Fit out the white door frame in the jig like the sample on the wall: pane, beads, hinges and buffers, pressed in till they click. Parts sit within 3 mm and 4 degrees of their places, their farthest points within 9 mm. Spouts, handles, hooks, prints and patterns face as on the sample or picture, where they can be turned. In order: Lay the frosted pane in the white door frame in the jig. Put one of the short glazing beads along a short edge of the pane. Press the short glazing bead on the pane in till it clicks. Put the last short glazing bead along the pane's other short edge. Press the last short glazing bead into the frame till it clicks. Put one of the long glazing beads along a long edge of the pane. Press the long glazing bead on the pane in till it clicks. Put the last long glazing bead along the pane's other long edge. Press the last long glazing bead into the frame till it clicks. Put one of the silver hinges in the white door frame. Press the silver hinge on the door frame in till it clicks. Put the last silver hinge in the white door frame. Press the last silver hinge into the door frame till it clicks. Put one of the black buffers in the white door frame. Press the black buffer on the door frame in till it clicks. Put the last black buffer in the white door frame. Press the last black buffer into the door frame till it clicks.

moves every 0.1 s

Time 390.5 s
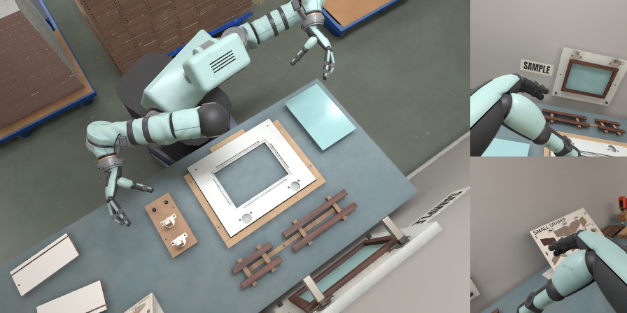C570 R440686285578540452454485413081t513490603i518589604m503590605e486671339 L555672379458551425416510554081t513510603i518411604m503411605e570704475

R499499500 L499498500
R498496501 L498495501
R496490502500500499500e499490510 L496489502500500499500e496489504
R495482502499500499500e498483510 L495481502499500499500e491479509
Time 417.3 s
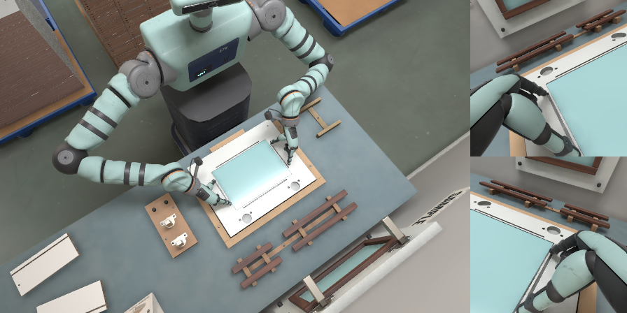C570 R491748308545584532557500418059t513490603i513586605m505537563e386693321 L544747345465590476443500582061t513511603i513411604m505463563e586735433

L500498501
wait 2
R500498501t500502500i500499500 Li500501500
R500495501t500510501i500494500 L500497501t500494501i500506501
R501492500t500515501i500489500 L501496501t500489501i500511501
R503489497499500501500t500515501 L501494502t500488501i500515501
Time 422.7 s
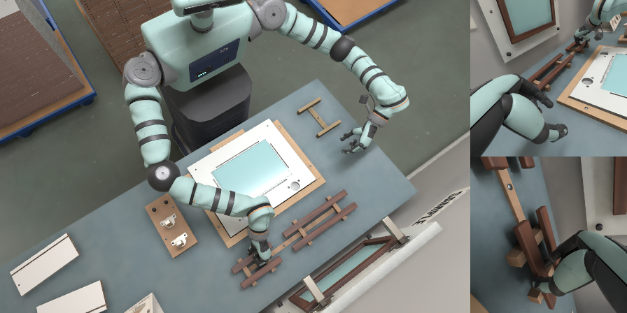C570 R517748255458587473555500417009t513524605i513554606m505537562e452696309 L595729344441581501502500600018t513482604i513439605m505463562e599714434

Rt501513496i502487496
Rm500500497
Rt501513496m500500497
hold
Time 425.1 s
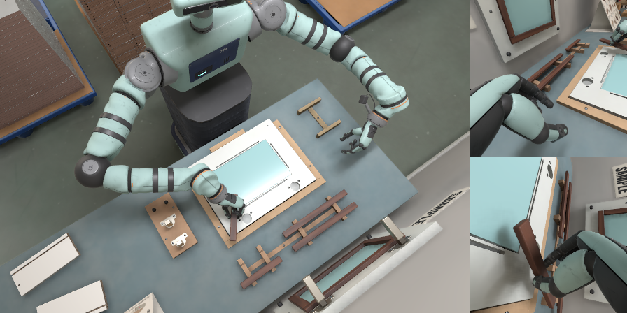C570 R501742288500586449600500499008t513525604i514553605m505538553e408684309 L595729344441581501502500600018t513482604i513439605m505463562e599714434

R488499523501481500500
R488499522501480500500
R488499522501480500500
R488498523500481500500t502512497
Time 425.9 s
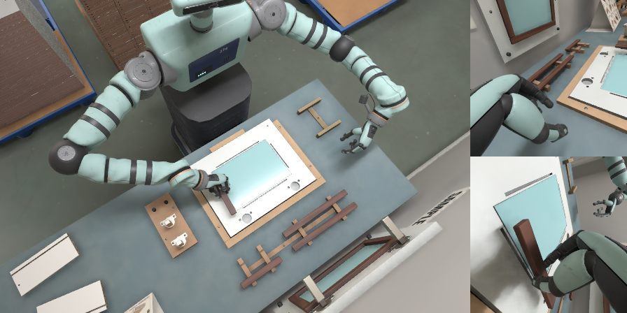C570 R492743307525587457586500551008t513525604i514553605m505538553e395676316 L595729344441581501502500600018t513482604i513439605m505463562e599714434

R494505513500494500500
R495505509500497500500
R497503506
hold
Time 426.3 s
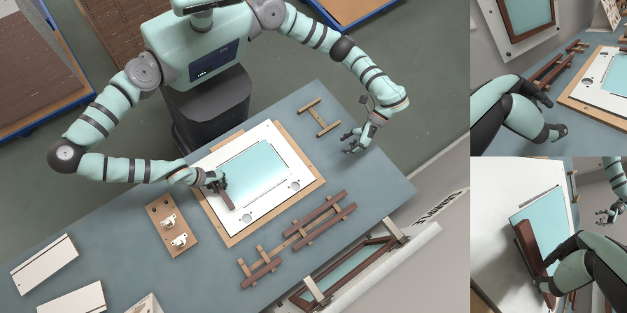C570 R490745310527587458584500554008t513525604i514553605m505538553e393676316 L595729344441581501502500600018t513482604i513439605m505463562e599714434

hold
R500499501
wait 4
R501499501
hold
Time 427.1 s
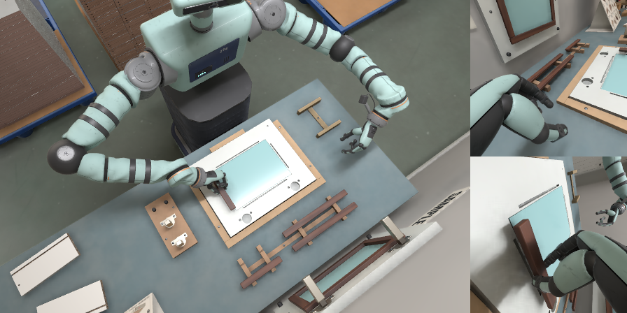C570 R491745310527587458584500554008t513525604i514553605m505538553e394677316 L595729344441581501502500600018t513482604i513439605m505463562e599714434

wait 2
R499499501
R499501501
R499502501500499500500
R499503501
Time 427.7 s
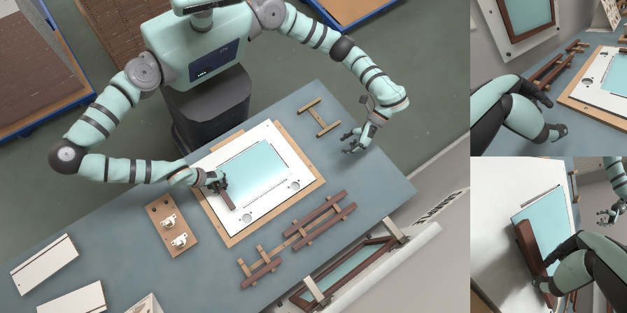C570 R491746310527587458583500555008t513525604i514553605m505538553e394677316 L595729344441581501502500600018t513482604i513439605m505463562e599714434

R499503500
R499502500
R500501501
R500501502
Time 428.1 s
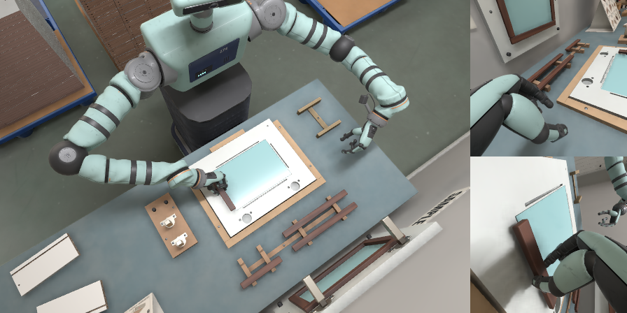C570 R491748310527587458583500555008t513525604i514553605m505538553e394678316 L595729344441581501502500600018t513482604i513439605m505463562e599714434

hold
hold
R499498501
hold
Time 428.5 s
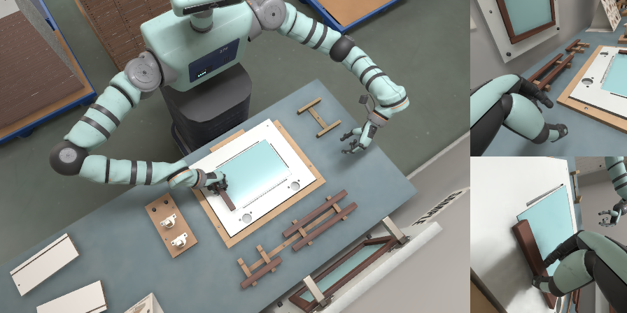C570 R491748310527587458583500555008t513525604i514553605m505538553e394678316 L595729344441581501502500600018t513482604i513439605m505463562e599714434

hold
Rt502509498i501490497
Rt500503499i500497499
Rt500499500i500501500
Rt500499500i500501500
Rt500498500i500502500
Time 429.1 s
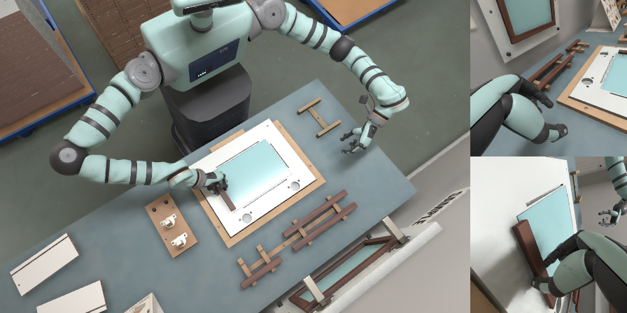C570 R490748310527587458583500555011t513523604i514555606m505538553e394678316 L595729344441581501502500600018t513482604i513439605m505463562e599714434

Rt500498500i500502500
Rt500495500i500506500m500500501
Rm500499505
Rm500498506
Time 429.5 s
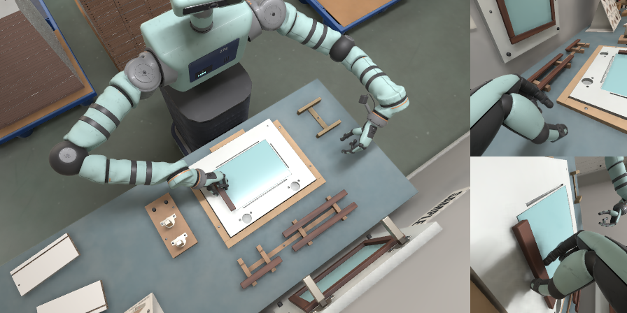C570 R490748310527587458583500555017t513519604i513560606m505538554e394678316 L595729344441581501502500600018t513482604i513439605m505463562e599714434

Rm500499506
R500498501i499500500m500500505
R500496501501500500500
R501493501502500501500
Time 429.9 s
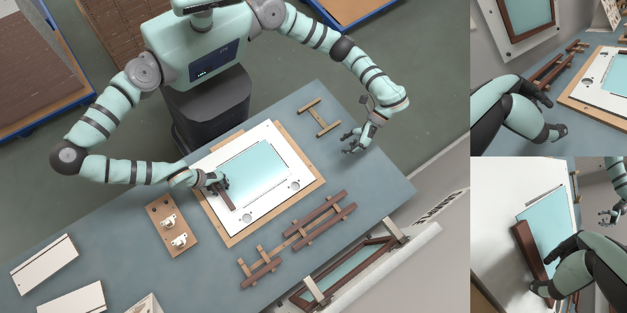C570 R491747310527587459583500555018t513518604i513561606m505536561e394677316 L595729344441581501502500600018t513482604i513439605m505463562e599714434

R503490502505500503500m500500501
R506489504508500505500m500500501
R509492506509501506500
R511497506509501506500
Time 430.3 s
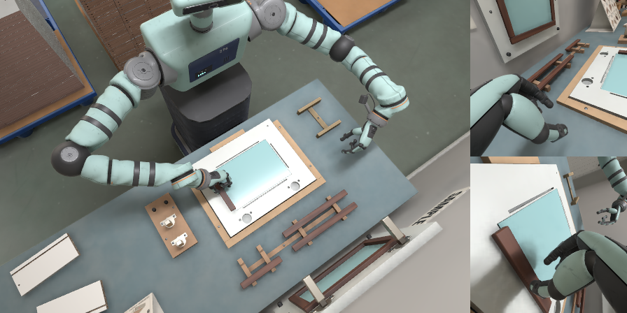C570 R493744312521592468584500555018t513518604i513561606m505536562e398675314 L595729344441581501502500600018t513482604i513439605m505463562e599714434

R508502505507500504500
R503505503503500502500
R500507502501500501500
R499508502
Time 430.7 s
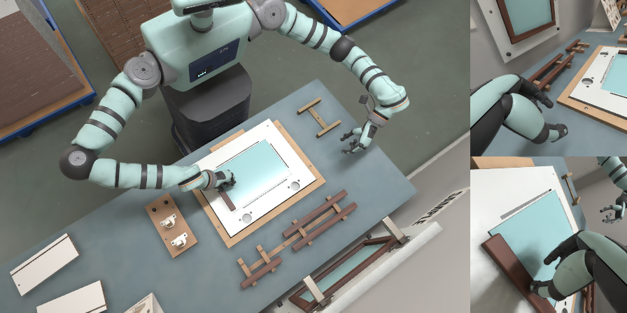C570 R495746313517595474584500555019t512518604i513561606m505536562e402676312 L595729344441581501502500600018t513482604i513439605m505463562e599714434

R499510501t501500500
R500510499
Rt504500501
R500509498t506500501
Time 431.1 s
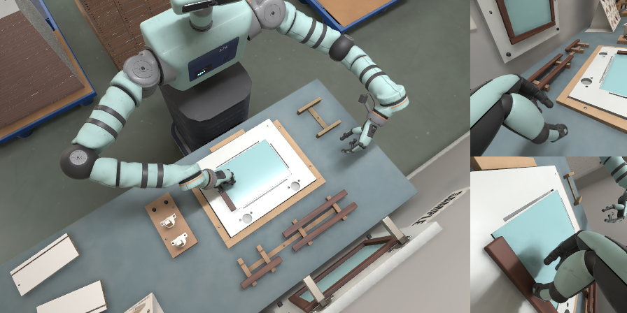C570 R495747313516595473584501554019t509517603i513561606m505536562e403677312 L595729345441581501502500600018t513482604i513439605m505463562e599714433

hold
Rt507501502
R499508499t508501502
R499505499t509501502
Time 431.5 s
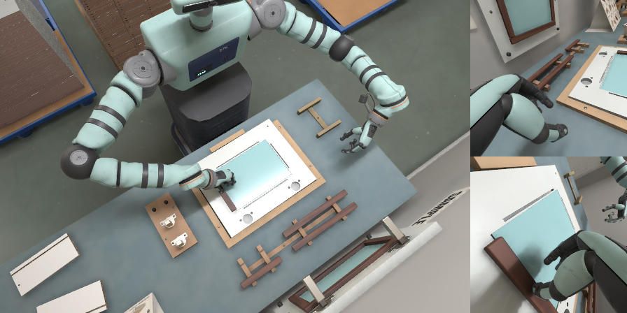C570 R495746313516595473584502554019t509518604i513561606m505536562e403677312 L595729345441581501502500600018t513482604i513439605m505463562e599714433

R499501499t510500501
R500494499501501499500t510500501e499496501
R500487498501502499500e499492501 Le498502498
R502483494500505499500t503499500
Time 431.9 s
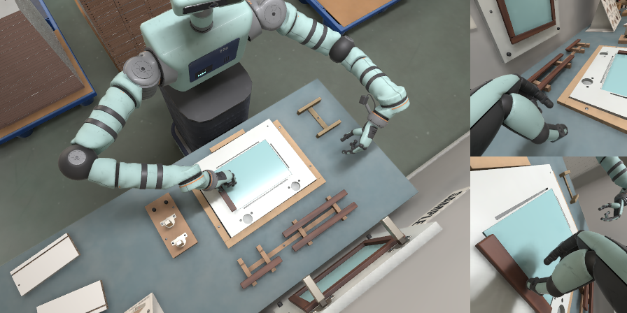C570 R496743311515595474585501552019t519518605i513561606m505536562e402674312 L595729344441581502502500600018t513482604i513439605m505463562e599714433

R505484489499509499500t496500499
R509487482499513499500t494500499
R512493477499517500500
R513496474498518500500
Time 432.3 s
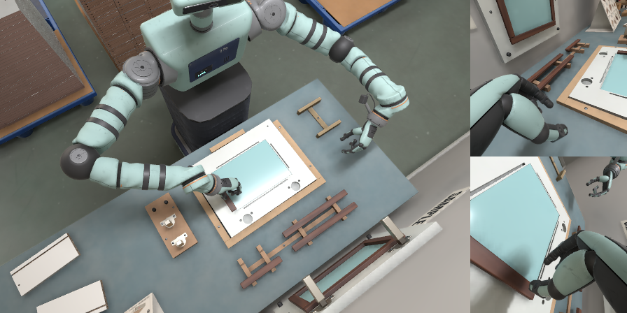C570 R500739302509595470595501532019t513518605i513561606m505536562e405672311 L595729344441581501502500600018t513482604i513439605m505463562e599714433

R513496473497519500500
R513496473498519500500
R512496473498519500500
R512496473497519500500
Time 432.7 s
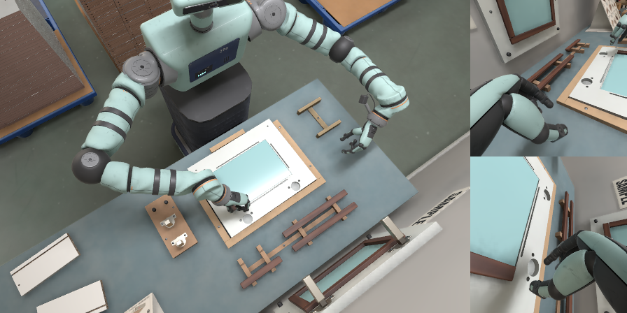C570 R506738290499594466600502504019t513518604i513561606m505536562e412673309 L595729344441581501502500600018t513482604i513439605m505463562e599714433

R513496473497519500500
R514497472498520501500
R513497472498520501500e529502495
R513497473497519500500e529502496
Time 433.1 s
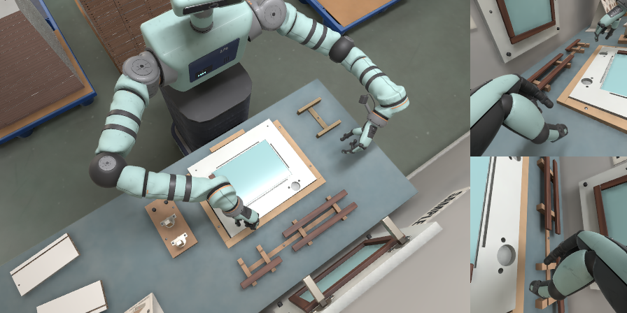C570 R511737277488593466597503474019t513518604i513561606m505536562e422674307 L595729344441581501502500600018t513482604i513439605m505463562e599714433

R513496473497519500500e530503497
R512496472497519500500e532504498
R512496472497519500500
R512497473498519501500
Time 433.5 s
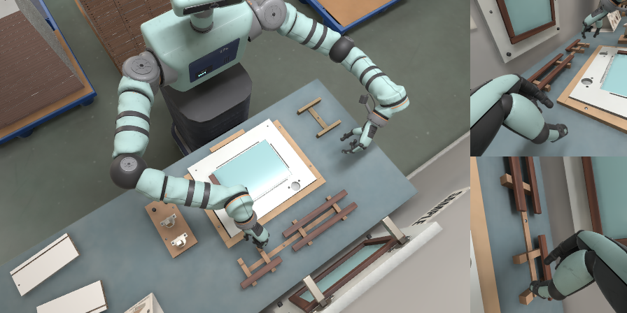C570 R517736265478592468585502447019t513518604i513561606m505536562e435675306 L595729344441581501502500600018t513482604i513439605m505463562e599714433

R513497472498519501500
R513496472497519500500
R512496473497519500500
R511499474497517501500
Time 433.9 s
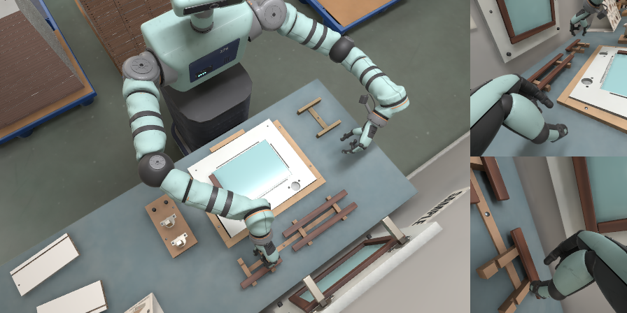C570 R523735252469591474566502425019t513518604i513561606m505536562e451678308 L595729344441581501502500600018t513482604i513439605m505463562e599714433

R508503478498515501500
R504506484498511500500
R501508489498507500500
R498508494
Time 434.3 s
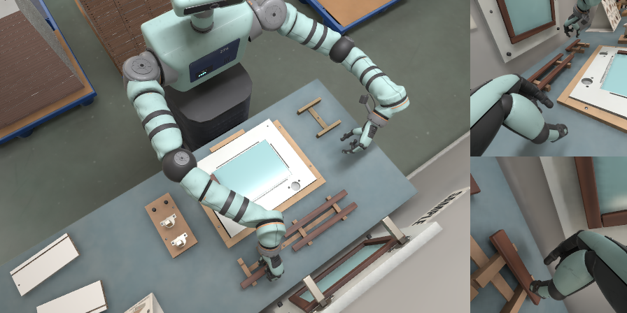C570 R525738245464591478554501416019t513518604i513561606m505536562e464684313 L595729344441581501502500600018t513482604i513439605m505463562e599714433

R497507498499501500500
hold
hold
R498499502
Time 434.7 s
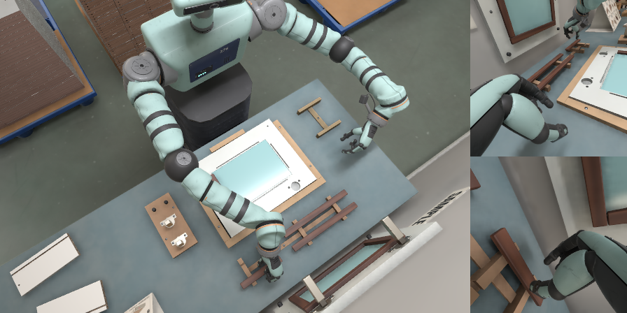C570 R525740244464591477554500416019t513518604i513561606m505536562e465685313 L595729344441581501502500600018t513482604i513439605m505463562e599714433

hold
hold
R498501501
R498504501
R497509500
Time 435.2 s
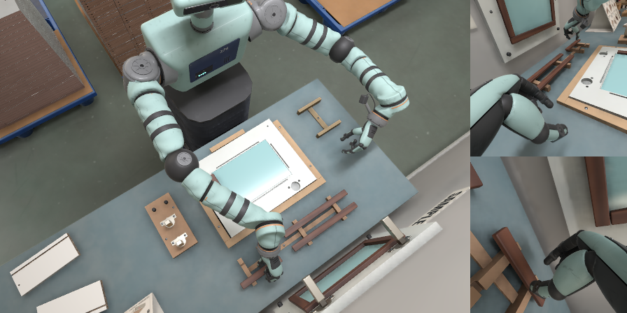C570 R525741244464591477554500416019t513518604i513561606m505536562e466686313 L595729344441581501502500600018t513482604i513439605m505463562e599714433

R496513500500499500500
R497513500
R497511500t500503500i500496500
R497507501t500505500i500494500
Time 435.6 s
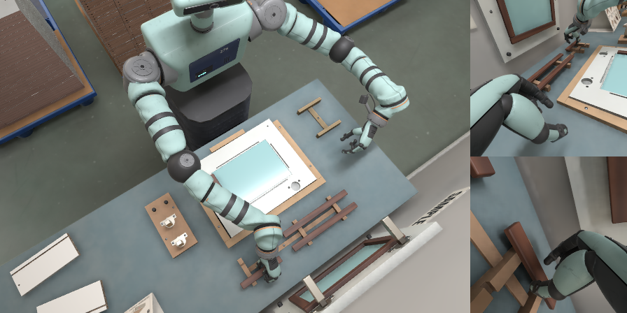C570 R524748244464591477555500416018t513518604i513560606m505536562e466690314 L595729344441581501502500600018t513482604i513439605m505463562e599714433

R497503502i500494500
Rt500505500i500494500
Rt500504500i501494500
Rt500504500i501494500
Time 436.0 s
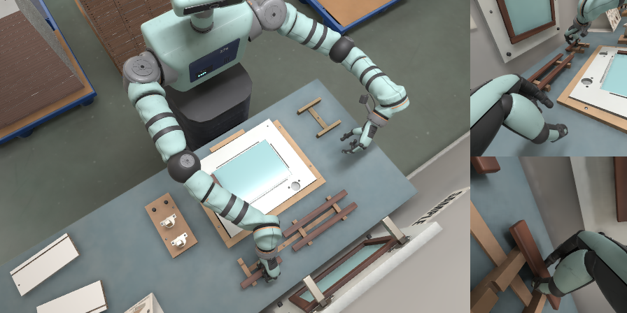C570 R524749244464591477555500416010t513523605i513554606m505536562e466690314 L595729344441581501502500600018t513482604i513439605m505463562e599714433

Rt500503499i501495498
Rt500508498i501491497m500500498
Rt501514496i502487495m500500497
Rt501514496
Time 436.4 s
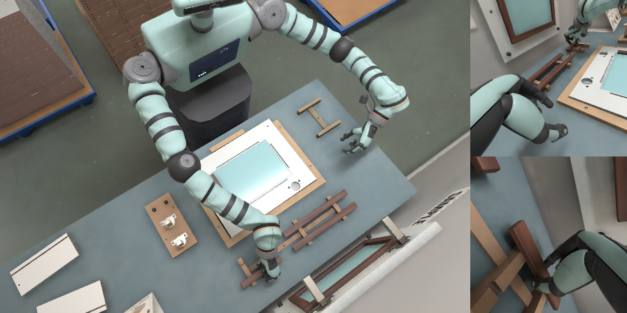C570 R524749244464591477555500416009t513524605i513552605m505537561e466690314 L595729344441581501502500600018t513482604i513439605m505463562e599714433

Rt501515496i502486496m500500497
Rm500500497
Ri502486495
hold
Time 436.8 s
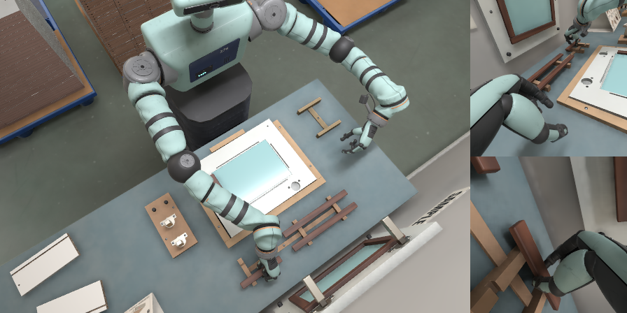C570 R524749244464591477555500416008t513524605i513552606m505537557e466690314 L595729344441581501502500600018t513482604i513439605m505463562e599714433

Rm500500497
hold
R497498502
Rm500500498
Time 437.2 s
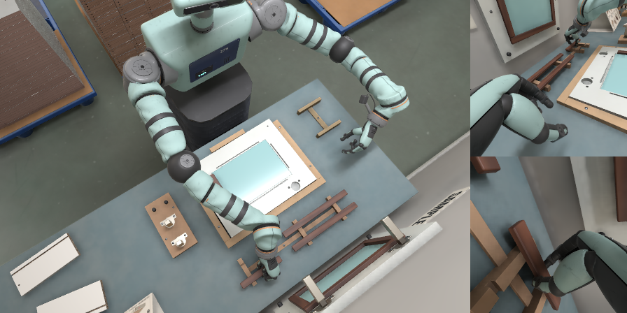C570 R524749244464591477554500416008t513524605i513552605m506537555e466690314 L595729344441581501502500600018t513482604i513439605m505463562e599714433

hold
hold
R498496502
R498494502
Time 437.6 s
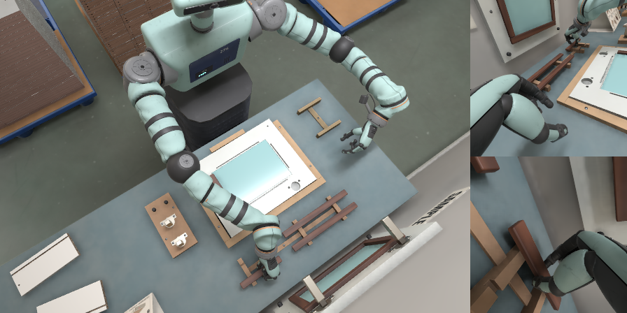C570 R524748244464591477555500416008t513524605i513552605m506537553e466690314 L595729344441581501502500600018t513482604i513439605m505463562e599714433

R498491503500499499500
R498488505500498499500
R499487510500496500500e493488496
R501488517500493500500
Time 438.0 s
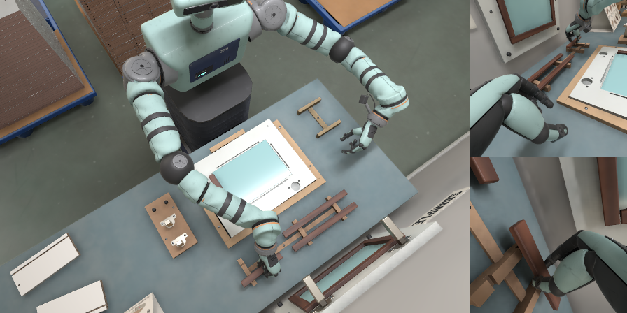C570 R524744247466591475559500419008t513524605i513552605m506537553e462686312 L595729344441581501502500600018t513482604i513439605m505463562e599714433

R503492526500489500500
R504495533500485500500
R504497537501483500500
R505498539501483500500
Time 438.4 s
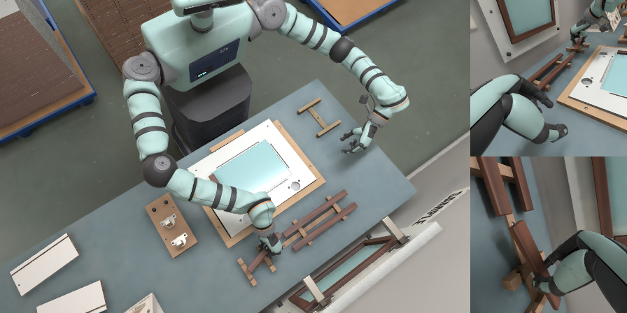C570 R527743261473591468576500435008t513524605i513552605m506537553e453680308 L595729344441581501502500600018t513482604i513439605m505463562e599714433

R506498540501482500500
R506498540501482500500
R506498540500482500500
R506498540500482500500
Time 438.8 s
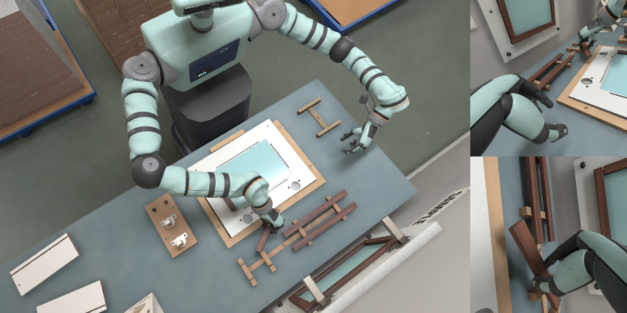C570 R530742276481590462589500455008t513524605i513552605m506537553e446678307 L595729344441581501502500600018t513482604i513439605m505463562e599714433

R506498540501482500500e496496500
R506498539501482500500
R506498539501482500500
R506499539501482500500
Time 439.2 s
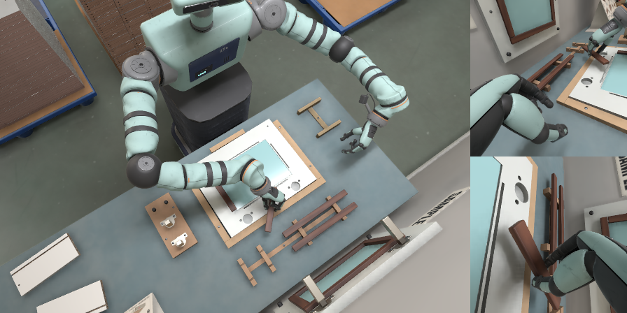C570 R533742296493591458599500484008t513524605i513552605m506537553e444677307 L595729345441581501502500600018t513482604i513439605m505463562e599714433

R506498539500482500500
R506498539500482500500
R506498539501482500500
R506498539501482500500
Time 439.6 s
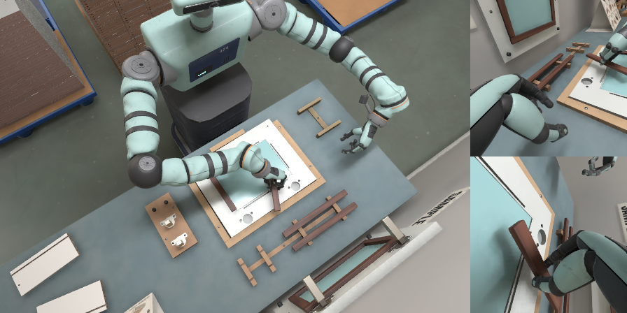C570 R537742313505590458599500512008t513524605i513552605m506537553e445677307 L595729344441581501502500600018t513482604i513439605m505463562e599714433

R506498539500482500500
R506498539500482500500e510497502
R505499538501482500500e511497502
R505499537501483500500t502514496m500501499e513499503
